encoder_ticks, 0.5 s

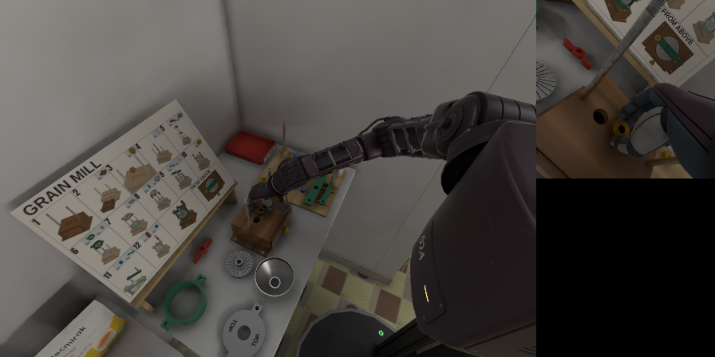R joints 10 52 -36 108 19 -56 51, 443 -247 87, 0 2 -100, 100 -7 0, 17, tips 12 23 104, 20 53 105, 5 53 105, -9 36 47, -18 35 43. Torso joints 803. Base. Camera 262 182 742, 22 -63 -74, -96 -29 -4
2157,2634,1633,3282,2264,1407,2631,17,12,23,104,20,53,105,5,53,105,-9,36,47,-18,35,43,803,0,0,2048

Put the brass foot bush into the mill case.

2156,2630,1634,3271,2259,1420,2628,3,14,44,97,18,43,102,4,43,101,-9,36,47,-18,35,43,802,0,0,2048
